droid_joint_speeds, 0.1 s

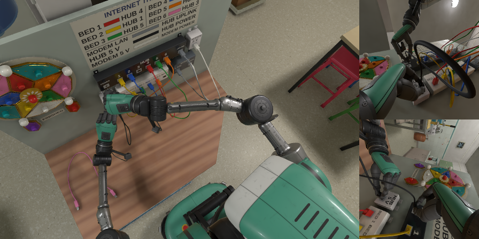R joints 118 0 -90 66 60 -42 -22, 668 187 356, 88 -7 -47, 9 100 1, 1, tips 15 34 124, 16 55 126, 7 45 62, -11 43 56, -22 42 51. L joints 67 49 -72 72 48 53 17, 684 188 220, 79 -61 -4, 7 15 -99, 0, tips 17 -37 124, 16 -58 125, 6 -45 62, -10 -43 56, -22 -42 50. Torso joints 193. Base. Camera 238 261 1099, 28 -29 -92, -55 -83 9

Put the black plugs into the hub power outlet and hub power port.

[0.00, 0.01, 0.00, 0.01, 0.00, 0.00, 0.00, 1.00, 0.000, 0.000, 0.000, 0.000, 0.000, 0.000, 0.000, 0.000, 0.000, 0.000, 0.000, 0.000, 0.000, 0.000, 0.000, 0.11, 0.04, -0.07, -0.02, -0.19, -0.08, 0.02, 1.00, 0.000, 0.000, 0.000, 0.000, 0.000, 0.000, 0.000, 0.000, 0.000, 0.000, 0.000, 0.000, 0.000, 0.000, 0.000, 0.000, 0.000, 0.000, 0.00]
